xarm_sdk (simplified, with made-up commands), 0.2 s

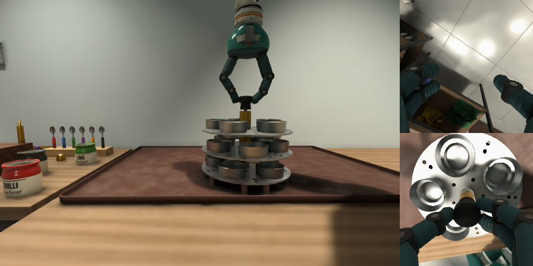R 375 -440 192, 0 1 -100, -84 -55 -1, 26, tips 0 -23 145, 12 19 146, -12 21 147. L 456 357 177, 0 0 -100, 24 97 0, 66, tips 0 42 145, 12 -41 147, -12 -40 147. Base. Head -46 7. Camera 159 -67 159, 69 -71 -12, -72 -70 0
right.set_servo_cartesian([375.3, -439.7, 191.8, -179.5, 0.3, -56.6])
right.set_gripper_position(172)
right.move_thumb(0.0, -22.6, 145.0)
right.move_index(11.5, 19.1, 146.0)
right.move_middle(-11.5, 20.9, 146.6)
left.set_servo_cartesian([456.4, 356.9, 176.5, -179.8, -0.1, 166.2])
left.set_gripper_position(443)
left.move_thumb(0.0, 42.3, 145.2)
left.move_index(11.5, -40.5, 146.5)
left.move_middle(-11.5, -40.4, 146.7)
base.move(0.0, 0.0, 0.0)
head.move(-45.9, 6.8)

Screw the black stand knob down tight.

right.set_servo_cartesian([374.7, -438.7, 192.8, -179.7, 0.8, -78.6])
right.set_gripper_position(72)
right.move_thumb(0.0, -9.9, 140.7)
right.move_index(11.5, 10.3, 143.3)
right.move_middle(-11.5, 10.6, 142.9)
left.set_servo_cartesian([455.9, 357.2, 176.4, -179.8, -0.1, 166.2])
left.set_gripper_position(450)
left.move_thumb(0.0, 42.5, 145.1)
left.move_index(11.5, -40.4, 146.4)
left.move_middle(-11.5, -40.8, 146.7)
base.move(0.1, -0.1, 0.0)
head.move(-45.7, 6.9)
